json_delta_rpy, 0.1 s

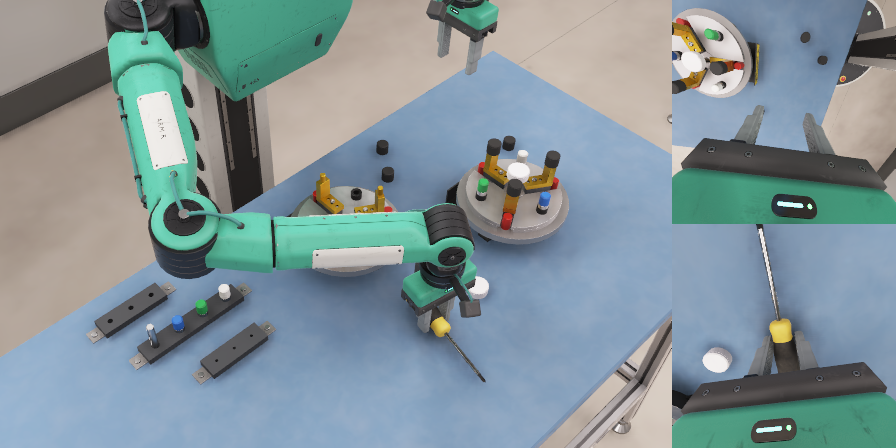R 660 -121 21, 0 0 -100, -16 -99 0, 31. L 396 181 246, 0 -1 -100, -100 0 0, 56. Base. Camera 1135 -741 1116, -50 43 -75, 66 75 0

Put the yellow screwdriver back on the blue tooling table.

{"right": {"position": {"x": -0.2, "y": 0.0, "z": -2.3}, "grip": 0.00}}
